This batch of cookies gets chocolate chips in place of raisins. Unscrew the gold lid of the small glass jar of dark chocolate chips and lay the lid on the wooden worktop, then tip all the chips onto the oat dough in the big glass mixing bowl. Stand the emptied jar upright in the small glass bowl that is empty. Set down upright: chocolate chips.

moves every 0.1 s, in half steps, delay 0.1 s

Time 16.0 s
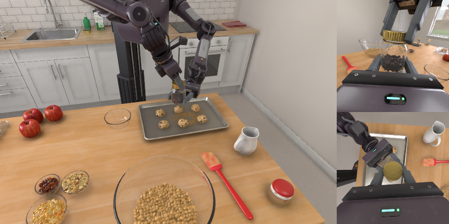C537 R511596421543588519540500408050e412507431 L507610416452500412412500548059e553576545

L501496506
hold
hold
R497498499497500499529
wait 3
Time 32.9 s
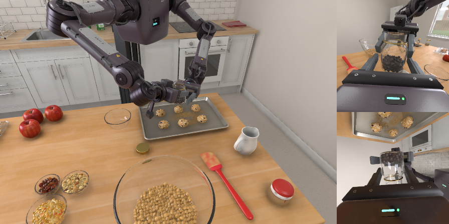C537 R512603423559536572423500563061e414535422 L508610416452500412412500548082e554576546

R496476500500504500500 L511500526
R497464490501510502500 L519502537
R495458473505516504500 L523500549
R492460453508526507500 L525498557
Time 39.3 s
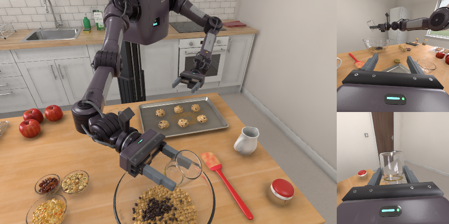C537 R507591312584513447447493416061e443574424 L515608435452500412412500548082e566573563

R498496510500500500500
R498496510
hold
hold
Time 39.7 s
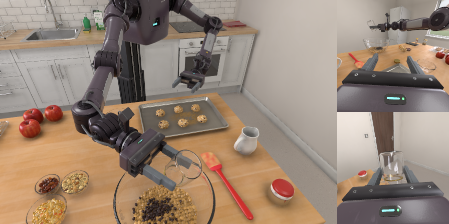C537 R507591312584513447447493415061e443574424 L515608435452500412412500548082e566573563

hold
R500494509
hold
R500494509
hold
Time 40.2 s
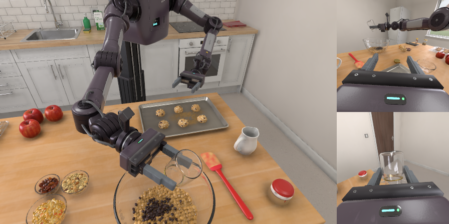C537 R508591312584513447447493415061e443574424 L515608435452500412412500548082e566573563

hold
R499492516492496502500
R495488525482490505500
R490482539470480511500
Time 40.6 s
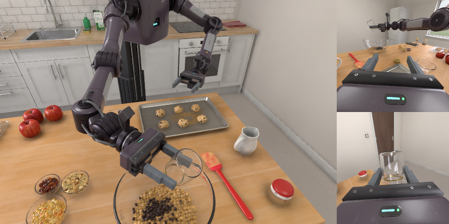C537 R508590313584512447448491415061e443575425 L515608435452500412412500548082e566573563

R487474554458470515500e482458482
R486474561452468516500e485446476
R486474561452468516500e485436474
R484476560452468516500e476446483
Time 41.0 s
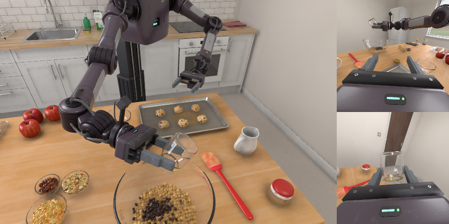C537 R505586322592507462467461414061e438569422 L515607435452500412412500548082e566572563

R478478558452468516500e462464492
R481482564452466516500e459474499
R478482567446464518500e457470499
R476482571441460521500
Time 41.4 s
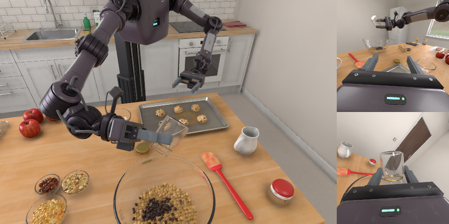C537 R501583333598509483494429430061e431560420 L515608435452500412412500548082e566573563

R470486574438458518500
R463496577438458514500
R457508583440458506500
R452518590445458497500
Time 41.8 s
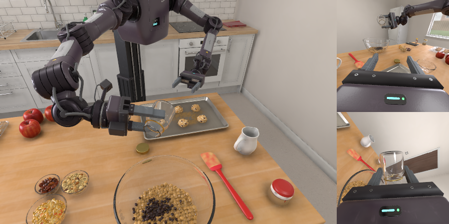C537 R495581346598520507522406473061e418550421 L515608435452500412412500548082e566573563

R445530595451458487500
R441536600453458479500
R440542602454458476500
R440544602454458476500
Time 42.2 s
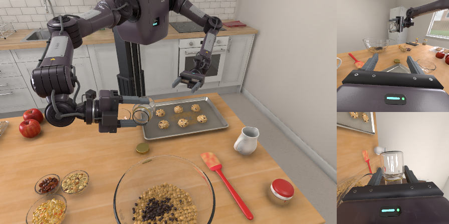C537 R482587365594520529515403518061e411546424 L515608435452500412412500548082e566573563

R441544600454456476500
R442544597454456476500
R443544594454456476500
R444544592454456476500
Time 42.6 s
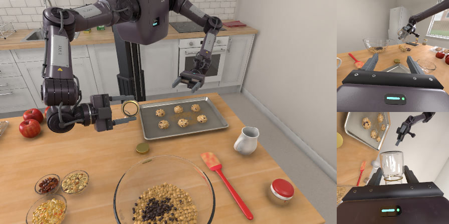C537 R469598386584518552486415551061e407540426 L515608435452500412412500548082e566573563

R444544589454458476500
R446544588454458476500
R449542585454458476500
R452540578458458474500
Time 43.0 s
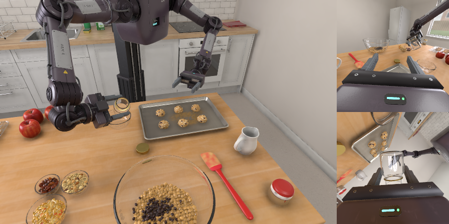C537 R457608405567525569453442567061e406531427 L515608435452500412412500548082e566573563

R458538571462458470500
R464536566468458467500
R473530557474460466500
R479524547479464468500
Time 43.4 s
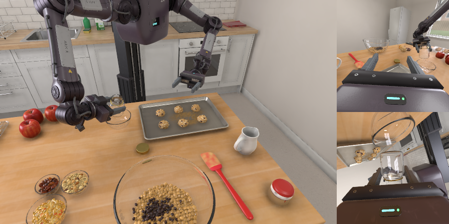C537 R447617420550534580423476559061e409524427 L515608435452500412412500548082e566573562

R484518535485472474500
R489510523490482485500
R493504513494492492500
R496498506
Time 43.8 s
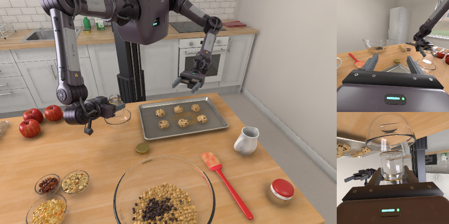C537 R444622428539535585409498542061e415522424 L515608435452500412412500548082e566573562

hold
hold
hold
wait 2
R500500500
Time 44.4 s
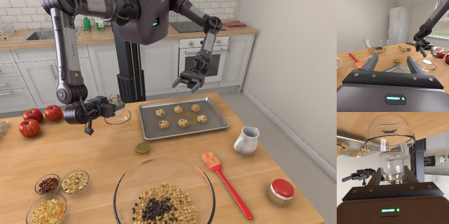C537 R443622428538536585409500541061e416522424 L515608435452500412412500548082e566573562

hold
hold
hold
R499504503
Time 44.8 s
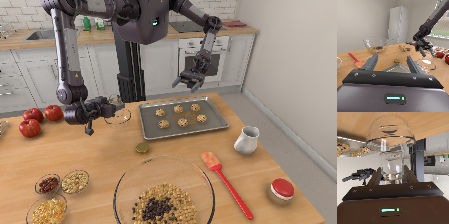C537 R444623428539536585409500541061e416523424 L515608435452500412412500548082e566573562

R497512504
R497526504
R499538503
R497544504
